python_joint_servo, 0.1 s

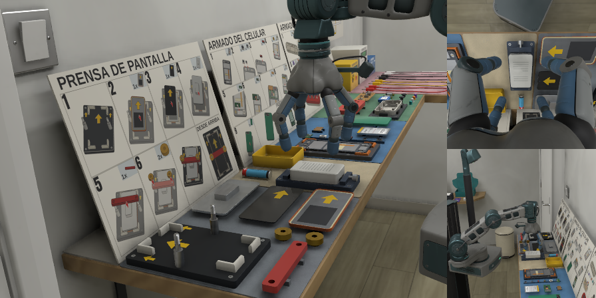R joints 97 -128 48 42 -62 90 25, 408 130 99, 0 0 -100, 37 93 0, 108, tips 0 -64 157, 64 0 158, 0 64 158, -64 0 158. Torso joints 518. Camera -220 836 379, 76 -58 -30, -62 -78 -8
arm.servo_j([1.693, -2.227, 0.846, 0.726, -1.087, 1.571, 0.428])
arm.gripper.move(0.108)
arm.move_thumb(0.000, -0.064, 0.157)
arm.move_index(0.064, 0.000, 0.158)
arm.move_middle(0.000, 0.064, 0.158)
arm.move_ring(-0.064, 0.000, 0.158)
torso.move(0.518)

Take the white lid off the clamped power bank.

arm.servo_j([1.782, -2.287, 0.950, 0.622, -1.140, 1.570, 0.453])
arm.move_thumb(0.000, -0.063, 0.157)
